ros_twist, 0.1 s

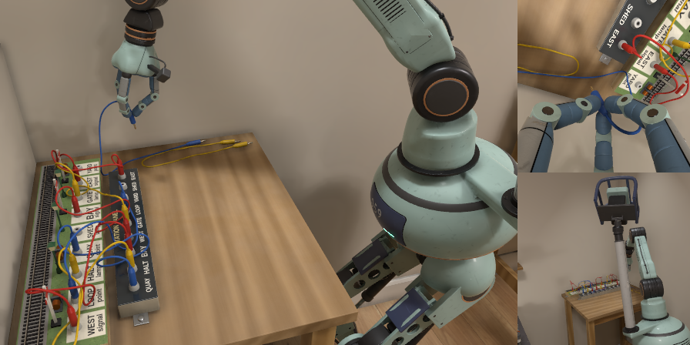R 551 -225 155, 26 0 -96, 96 0 26, 6, tips 0 -12 146, 8 4 146, -9 5 146. Base. Camera 557 744 612, -24 -80 -55, -96 29 0

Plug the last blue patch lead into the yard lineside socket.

twist: {linear: {x: 0.237, y: 0.019, z: 0.005}, angular: {x: 0.01, y: -0.37, z: 0.00}}
gripper: {position: 0.000}
thumb: {thumb_x: 0.000, thumb_y: 0.000, thumb_z: 0.000}
index: {index_x: 0.000, index_y: 0.000, index_z: 0.000}
middle: {middle_x: 0.000, middle_y: 0.000, middle_z: 0.000}
cmd_vel: {linear: {x: 0.000, y: 0.000}, angular: {z: 0.00}}
